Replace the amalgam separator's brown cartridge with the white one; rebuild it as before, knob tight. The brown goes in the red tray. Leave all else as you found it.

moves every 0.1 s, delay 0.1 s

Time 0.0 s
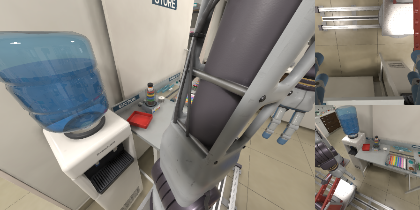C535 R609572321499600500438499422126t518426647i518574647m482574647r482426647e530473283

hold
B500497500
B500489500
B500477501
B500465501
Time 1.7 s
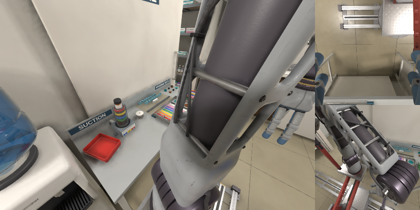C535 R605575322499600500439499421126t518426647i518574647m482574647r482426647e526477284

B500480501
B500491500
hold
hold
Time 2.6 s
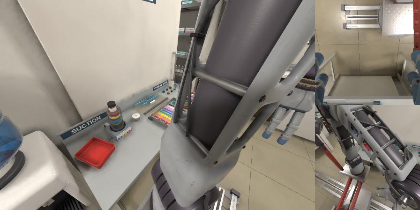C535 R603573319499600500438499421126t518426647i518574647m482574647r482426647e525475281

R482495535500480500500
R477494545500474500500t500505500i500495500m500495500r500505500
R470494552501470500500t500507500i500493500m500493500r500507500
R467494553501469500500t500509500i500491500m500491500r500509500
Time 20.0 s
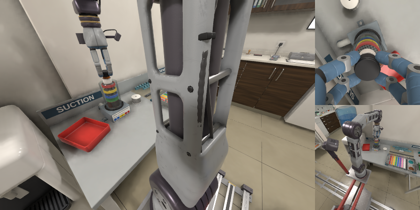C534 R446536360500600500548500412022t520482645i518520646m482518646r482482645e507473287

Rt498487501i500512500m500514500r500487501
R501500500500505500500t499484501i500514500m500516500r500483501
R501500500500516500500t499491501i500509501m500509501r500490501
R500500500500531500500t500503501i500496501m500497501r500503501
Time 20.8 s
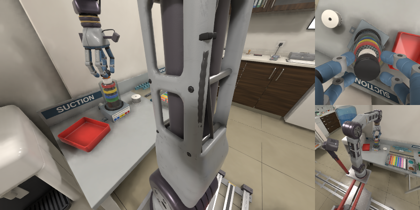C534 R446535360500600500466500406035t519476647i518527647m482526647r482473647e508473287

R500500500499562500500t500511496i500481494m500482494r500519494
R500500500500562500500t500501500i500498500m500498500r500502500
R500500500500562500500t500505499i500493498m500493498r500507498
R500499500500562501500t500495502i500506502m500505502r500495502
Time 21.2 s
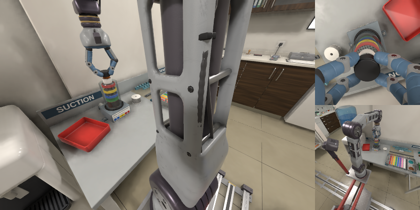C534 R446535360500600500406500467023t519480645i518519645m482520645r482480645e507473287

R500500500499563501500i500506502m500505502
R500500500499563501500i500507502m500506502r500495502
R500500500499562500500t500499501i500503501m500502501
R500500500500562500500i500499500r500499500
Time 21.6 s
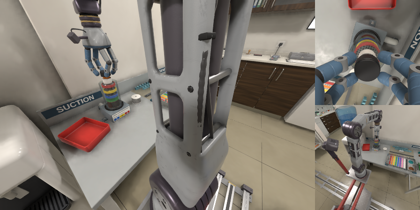C534 R446535360500600500410500544032t519477647i518524647m482524647r482476647e507473287

R500500500500562500500t500501500i500499500m500499500r500501500
R500500500500562500500
R500500500500562501500
R500500500500562501500
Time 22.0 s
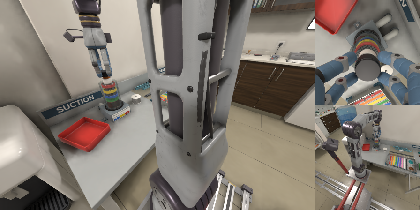C534 R446535360500600500478500597030t519477647i518523647m482524647r482477647e507473287

R501500500500562501500
R500500500499562500500
R500500500499562500500
R500500500500563500500
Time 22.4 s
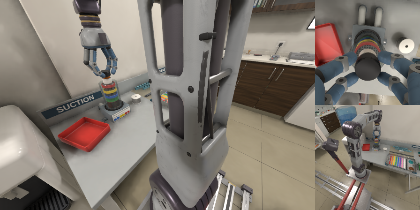C534 R446535360500600500562500579030t519477647i518523647m482523647r482477647e507473287

R500500500500563500500
R500500500500562501500
R500500500500562501500
R500500499500557500500t500503500i500496500m500496500r500504500
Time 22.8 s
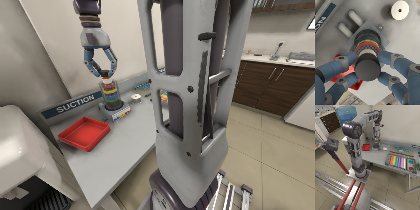C534 R446535360500600500600500501030t519477647i518523647m482523647r482477647e507473287

R499500500500546500500t500505500i500494500m500494500r500506500
R500500500500527500500t500505500m500494500r500506500
R500500500500500500500t500501500i500494500m500494500r500506500
R500500500500474500500t500512495i500483493m500484493r500517493
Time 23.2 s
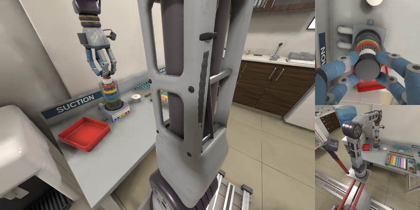C534 R446535360500600500586500449023t519480647i518519647m482519647r482481647e508473287

R500500500500454500500t500523489i500469484m500469484r500532483
R500500500500443500500t500519492i500473487m500475488r500527487
R500499500500438500500t499515494i500477489m500479490r500523489
R500499500501437500500t499515494i500476489m500478490r500524489
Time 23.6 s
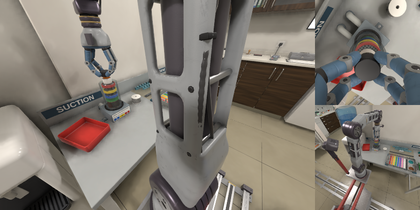C534 R446536360500600500597500525018t519484646i518517646m482516646r482484646e508473287

R500499500501438500500t499516493i500475488m500477489r500525488
R500499500500438499500
R499499500500438499500t499515494i500476489m500478490r500523489
R499499500500438500500
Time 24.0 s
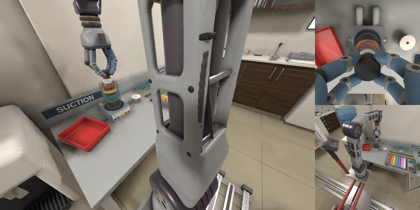C534 R447536360500600500551500586018t519484646i518517646m482516646r482484646e508473287

R499499500500437500500t499514494i500477489m500479490
R499499500501437500500i500477490m500480491r500522490
R499499500501438500500
R499499499500438500500
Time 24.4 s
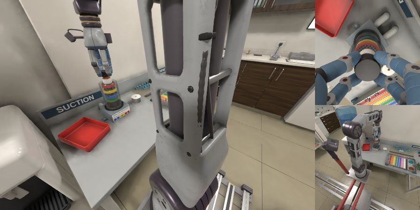C534 R446536360500600500454500589018t519484646i518517646m482516646r482484646e508473287

R499499499500438499500
R499499499501438499500
R500499499501437500500
R500499499500437500500
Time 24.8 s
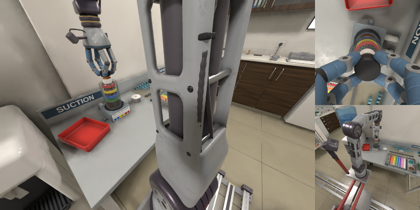C534 R446535360500600500405500531018t519484646i518517646m482516646r482484646e507473287

R500499499500438499500
R500499499500438499500
R500499499500438500500
R500499499500438500500
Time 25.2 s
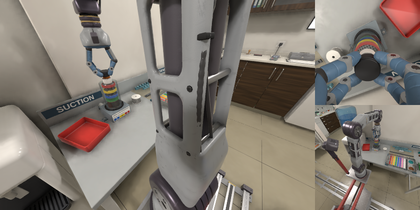C534 R446535360500600500416500445018t519484646i518517646m482516646r482484646e507473287

R500499499501438500500
R500499499501437500500
R500499499500437500500
R500499499500442500500t499508497i500486495m500488495r500513495
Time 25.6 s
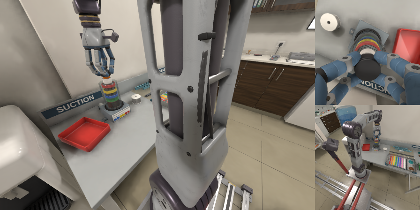C534 R446535360500600500490500400018t519483646i518517646m482516646r482484646e507473287

R501499499501454500500t500501499i500497499m500498499r500502499
R501499499501469500500t500499500i500501500m500501500r500499500
R500499500500484500500
Ri500501500m500501500r500501500
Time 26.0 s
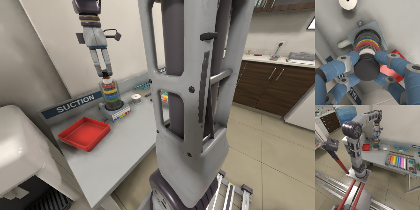C534 R446535360500600500547500412022t519481646i518519647m482517646r482481647e508473287

Rt500500499i500501500m500501500r500500499
Rt500496500i500504500m500504500r500497500
R500500500500501500500t499491500i500509500m500510500r500491500
R500500500500509500500t499486501i500512500m500515500r500486500
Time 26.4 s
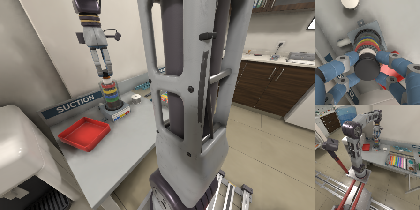C534 R446535360500600500548500412029t519477646i518523647m482521646r482478647e507473287

R500500500500521500500t499494501i500503500m500505500r500496500
R500500500500538500500t500504500i500496500m500497500r500503500
R500500500500552500500
R500500500499559500500
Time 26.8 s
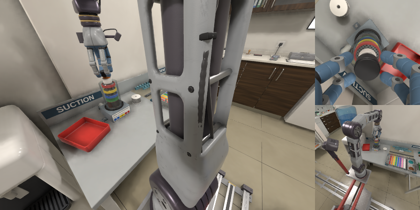C534 R446535360500600500511500401036t519473647i518526647m482526647r482474647e507473287

R500500500499562501500t500502500
R500500500500562501500
R500500500500562500500
R500500500499562500500
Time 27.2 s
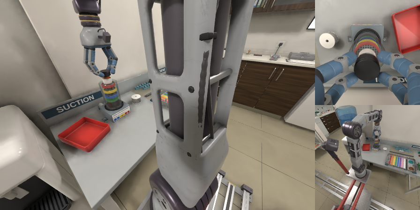C534 R446535360500600500423500436030t519477646i518523647m482523646r482477647e507473287

R500500500499562500500
R500500500500562500500
R500500500500562500500
R500500500500562501500
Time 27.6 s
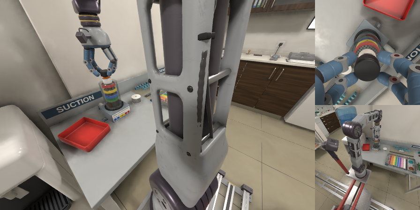C534 R446535360500600500400500509030t519477646i518523647m482523646r482477647e507473287

R500500500500563501500
R500500500500563501500
R500500500499562500500
R500500500499562500500
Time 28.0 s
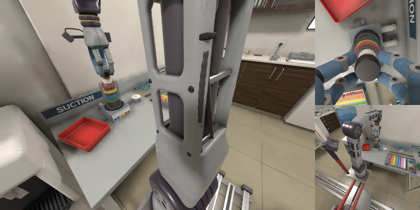C534 R446535360500600500455500589030t519477646i518523647m482523646r482477647e507473287

R500500500500562500500
R501500500500562501500
R500500500500562501500
R500500500500562500500
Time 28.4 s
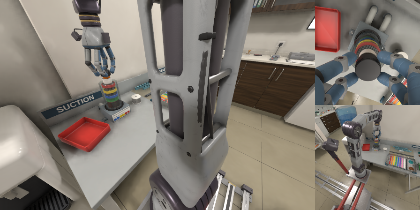C534 R446535360500600500531500595030t519477646i518523647m482523646r482477647e507473287

R500500500500562500500
R500500500500562501500
R500500500500562501500
R500500500499562500500
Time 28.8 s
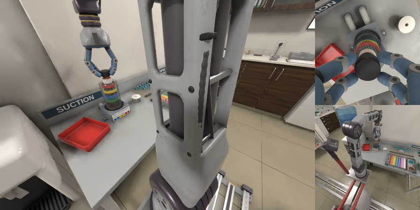C534 R446535360500600500593500536030t519477646i518523647m482523646r482477647e508473287

R500500500499562500500i500499500r500501500
R500500500500554500500t500504500i500495500m500496500r500505500
R500500500500541500500t500507500m500493500
R500500500500516500500t500507500i500494500m500495500r500505500
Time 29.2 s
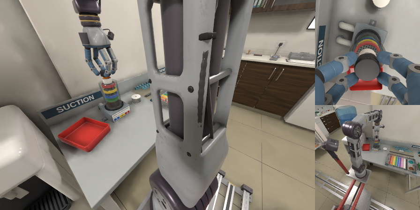C534 R446535360500600500588500452024t519480647i518520647m482520646r482480647e507473287

R500500500500489500500t500501499i500497499r500503499
R500500500500464500500t500511495i500481492m500484493r500518492
R500500500500448500500t500519491i500470485m500473486r500530485
R500500500500440500500m500473486
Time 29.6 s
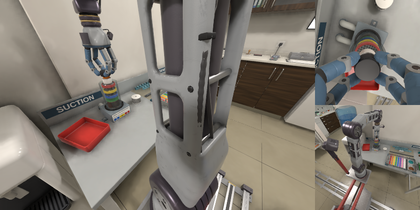C534 R446535360500600500598500480019t519483646i518517646m482517646r482483646e507473287

R500499500501438500500t499521490i500468483m500470484r500531484
R500499500501438500500t499523489i500465480m500467482r500534481
R500499500500438500500t499525487i500462478m500465480r500536479
R500499500500438499500t499524488i500463479r500535480
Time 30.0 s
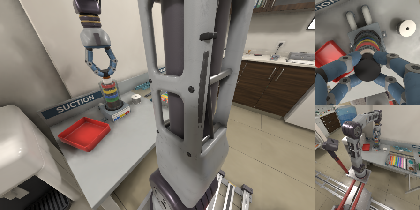C534 R446535360500600500570500571016t519485645i518516646m482516645r482484645e508473287

R500499500501438499500t499522489i500465480m500467482r500534481
R500499499501437500500t499521489i500466481m500468483r500533482
R500499499500437500500t499521490i500467482m500469484r500532483
R500499500500438499500
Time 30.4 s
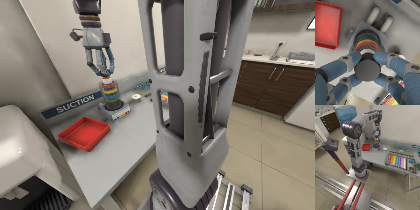C534 R446535360500600500488500599016t520485645i518516646m482516645r482484645e508473287

R500499500500438499500t499520491i500468483m500470484r500531484
R500499499500438500500r500530484
R500499499500438500500
R500499499501438500500t499519491m500471485r500530485
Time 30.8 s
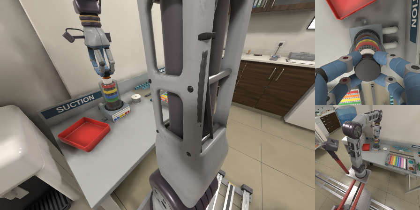C534 R446535360500600500422500563016t520485645i518516646m482516645r482484645e507473287

R500499499501437499500i501469484r501529485
R500499499500437499500
R500499499500438499500
R500499499500438500500
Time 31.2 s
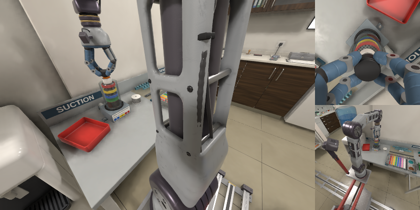C534 R446535360500600500402500478016t520485645i518516646m482516645r482484645e507473287

R500499499500438500500
R500499499501438500500
R500499499501437500500
R500499499500437500500
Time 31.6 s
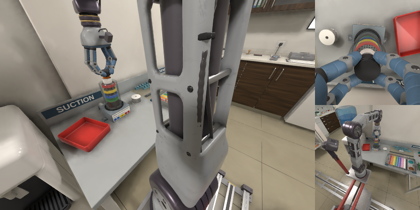C534 R446535360500600500456500410016t520484645i518516646m482516645r482484645e507473287

R500499499500438499500t499517492i501472486m501475487r501526487
R500499499501447500500t499508497i500487495m500488495r500513495
R500499500500459500500t500499500i500499500m500500501r500500501
R500499500500475500500i500501500m500501500r500499500
